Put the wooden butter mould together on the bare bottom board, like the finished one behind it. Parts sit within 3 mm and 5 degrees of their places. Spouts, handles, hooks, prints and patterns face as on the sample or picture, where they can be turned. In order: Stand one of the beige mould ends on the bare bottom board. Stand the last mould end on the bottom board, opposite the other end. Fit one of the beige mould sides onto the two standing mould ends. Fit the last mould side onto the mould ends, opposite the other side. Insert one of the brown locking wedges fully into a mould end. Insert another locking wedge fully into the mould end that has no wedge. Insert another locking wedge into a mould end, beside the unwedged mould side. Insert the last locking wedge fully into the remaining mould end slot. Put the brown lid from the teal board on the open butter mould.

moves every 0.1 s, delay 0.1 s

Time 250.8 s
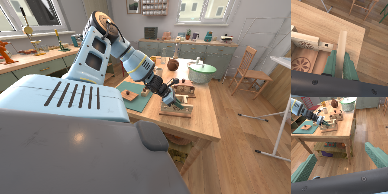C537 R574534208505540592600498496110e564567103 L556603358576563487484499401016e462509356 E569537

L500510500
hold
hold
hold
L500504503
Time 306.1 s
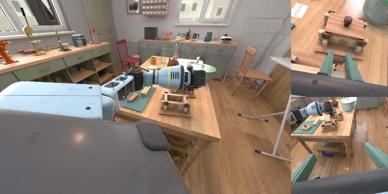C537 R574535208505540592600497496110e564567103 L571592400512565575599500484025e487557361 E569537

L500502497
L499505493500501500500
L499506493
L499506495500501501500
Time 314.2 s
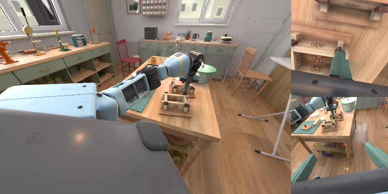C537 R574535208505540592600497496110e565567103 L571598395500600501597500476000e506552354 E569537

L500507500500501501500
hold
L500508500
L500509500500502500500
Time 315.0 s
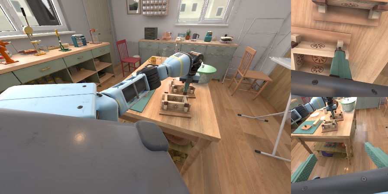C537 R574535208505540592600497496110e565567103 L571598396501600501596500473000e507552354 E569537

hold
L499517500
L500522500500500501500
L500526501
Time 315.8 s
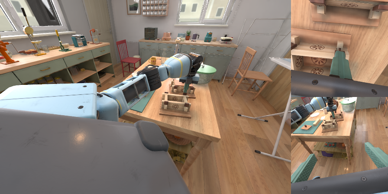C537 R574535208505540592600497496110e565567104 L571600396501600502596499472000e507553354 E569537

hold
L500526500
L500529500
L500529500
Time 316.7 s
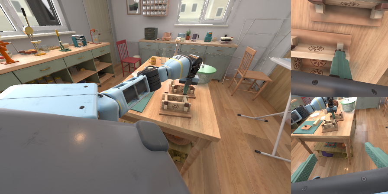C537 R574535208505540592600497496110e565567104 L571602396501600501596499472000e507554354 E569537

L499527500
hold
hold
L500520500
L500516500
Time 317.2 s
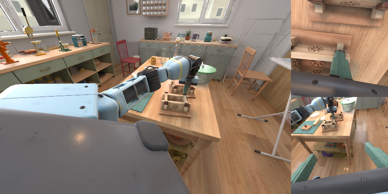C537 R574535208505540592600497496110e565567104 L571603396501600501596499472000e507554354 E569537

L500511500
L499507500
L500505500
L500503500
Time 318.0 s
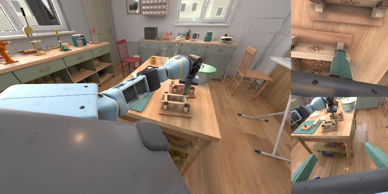C537 R574534208505540592600498496110e564567103 L571603395500600501596500472000e506554354 E569537

L500498499
L500498499
hold
hold
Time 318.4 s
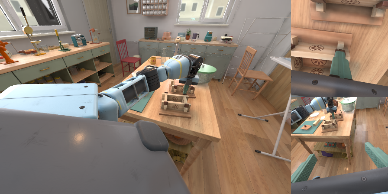C537 R574534208505540592600497496110e564567103 L570602395500600501596500472000e505554354 E569537

hold
L500492500
L497484501500500500540
L485486503503501499540
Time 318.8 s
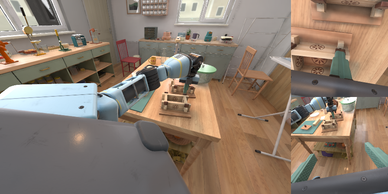C537 R574534208505540592600498496110e564567103 L570599395500600501596500472000e505553354 E569537

L471494506507502498540
L461499509508503497527
L454500510509504496500
L450501510511504496500
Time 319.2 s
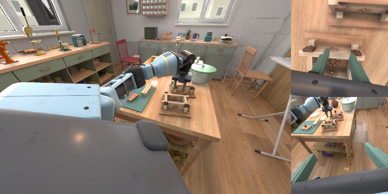C537 R574534208505540592600497496110e564567103 L557597398504599511595500468045e489554361 E569537

L449502509511504496500
L449502509510505496500
L449502510510505495500
L449502510511504495500
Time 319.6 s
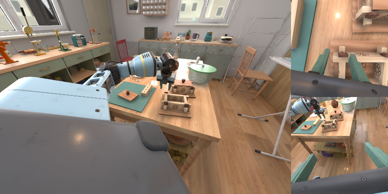C537 R574535208505540592600498496110e564567103 L534597402511595527592500462045e458552364 E569537

L449502510511504495500
L449502510510505495500e444473479
L448501510510505495500e447475474
L449501510510504495500e452475471
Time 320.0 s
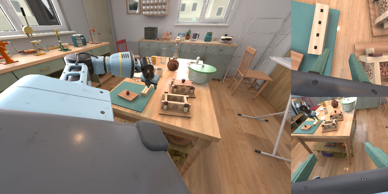C537 R574534208505540592600498496110e564567103 L511598406521588542590500456045e431540357 E569537

L449502509510504495500e458477469
L449503509511504494500e461481467
L449503510511504494500e465486467
L451503509509504494500e470492469
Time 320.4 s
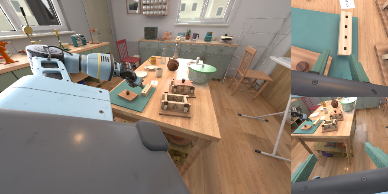C537 R574534208505540592600498496110e564567103 L489599410531578554587500450045e412530343 E569537

L455505508508504494500e476496473
L465507506507504495500
L476509504505502497500
L488507503503501499500
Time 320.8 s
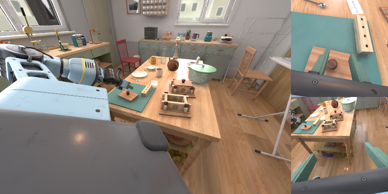C537 R574535208505540592600497496110e564567103 L471601413540569561584499445045e401528332 E569537

L496503502
hold
L500500500
hold
L500503500
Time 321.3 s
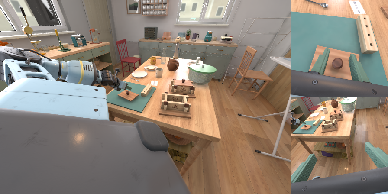C537 R574535208505540592600498496110e564567103 L469603414541567562583500445045e400530330 E569537

L501509499
L501514499
L501518499
L500518500
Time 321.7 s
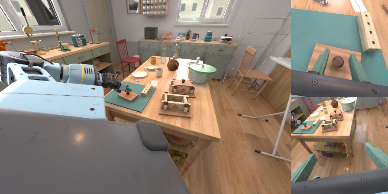C537 R574535208505540592600498496110e564567103 L469607413541567562583500445045e399533330 E569537

L500516500
L500511500
L500505500
hold
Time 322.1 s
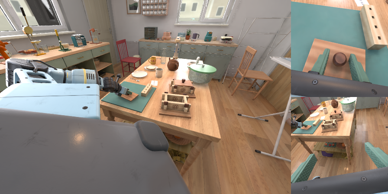C537 R574535208505540592600498496110e564567103 L469613413541567562583500445045e399539331 E569537

hold
L500500499500500500460
L500500500500500500460
L500500500500500500462
hold
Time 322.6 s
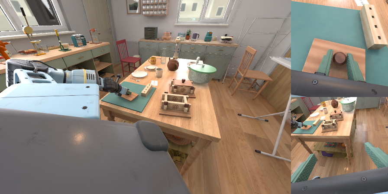C537 R574535208505540592600498496110e564567103 L469613413541567562583500445028e399539331 E569537

L500500500
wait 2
L500491500
L501480500
L508469497500499500500
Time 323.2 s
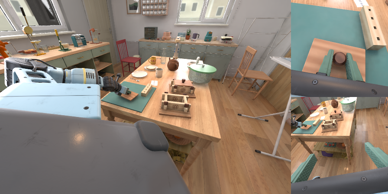C537 R574535208505540592600498496110e564567103 L469610413541567561583500445027e399538331 E569537

L518464494500498500500
L532471490500496500500
L544481486501494499500
L550487484501493499500
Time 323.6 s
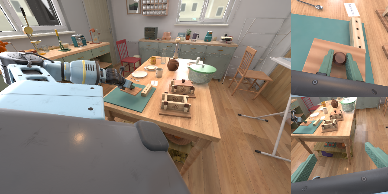C537 R574535208505540592600497496110e564567103 L480598410538568563586500449027e400533331 E569537

L551490484500493500500
L552492484500493500500
L552493484501492499500
L551494483500492499500
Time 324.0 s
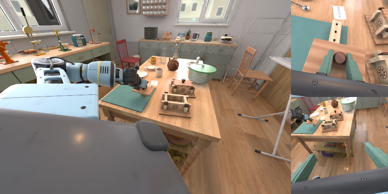C537 R574535208505540592600498496110e564567103 L502594403531567567591500459027e410541343 E569537

L551495483500493500500
L552495483500493500500
L551495483500493500500
L551495483500493500500
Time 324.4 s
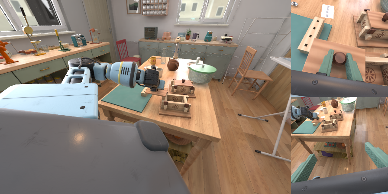C537 R574535208505540592600497496110e564567103 L525591395523567570595499469027e432545357 E569537

L550496483500493500500
L548499484501494500500
L542502486501495500500e554506503
L529506489500496500500e539504500
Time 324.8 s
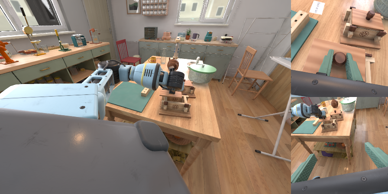C537 R574535208505540592600498496110e564567103 L546591388516567573598500479027e459550364 E569537

L517507493e523503499
L507505498
L502501500500500499500
hold
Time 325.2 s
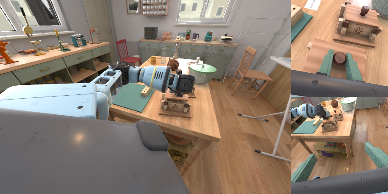C537 R574535208505540592600498496110e564567103 L553593386514567573598500482027e471551364 E569537

hold
L499505499500499501500
L499509498500499502500
L500510498
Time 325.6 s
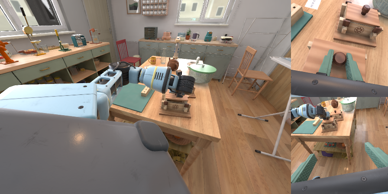C537 R574535208505540592600498496110e564567103 L553595386512567573599500483027e471551364 E569537

L500508500
L500507500
L500507500
hold
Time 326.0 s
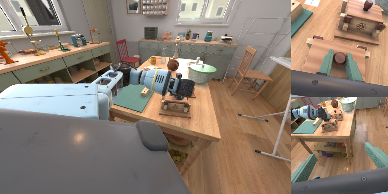C537 R574535208505540592600498496110e564567103 L553598385512567573598501483027e472552364 E569537

L500501500
hold
hold
L500501500500500501521
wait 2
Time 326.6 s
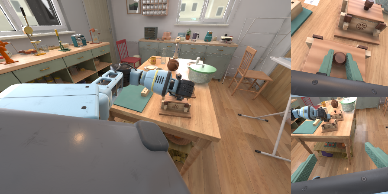C537 R574535208505540592600498496110e564567103 L553599386512567573599501483031e472553364 E569537

hold
hold
hold
L500490500
L499479500
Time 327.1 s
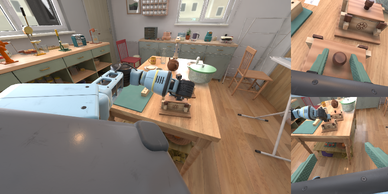C537 R574535208505540592600498496110e564567103 L553599386512567573599502483048e472553364 E569537

L498468496
L495461490
L488465476
L481474463e494490501
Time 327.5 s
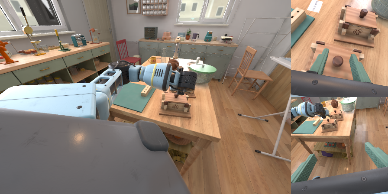C537 R574535208505540592600498496110e564567103 L552586383512567573598501483048e471550364 E569537

L478481458
L479486459
L484492469
L490495481e503494500
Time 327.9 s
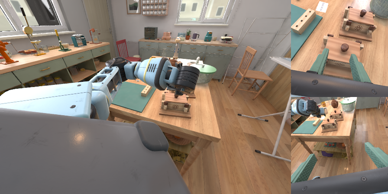C537 R574535208505540592600497496110e564567103 L543577366512567573598501482048e470547364 E569537

L495498491e501492500
L498500497
hold
L500501500
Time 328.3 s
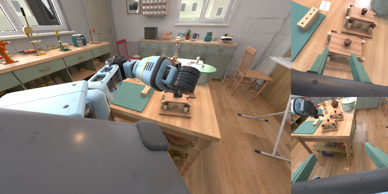C537 R574535208505540592600497496110e564567103 L540575361512567573598501483048e470544364 E569537

hold
hold
hold
hold
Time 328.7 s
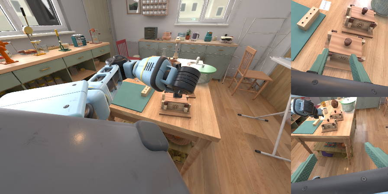C537 R574535208505540592600498496110e564567103 L540576361512567573598502483048e470545364 E569537

hold
hold
hold
hold
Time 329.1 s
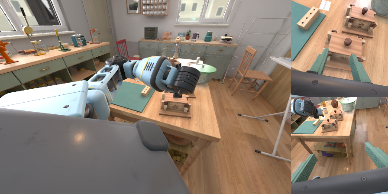C537 R574535208505540592600498496110e564567103 L540575361512567573598502483048e470545364 E569537

done
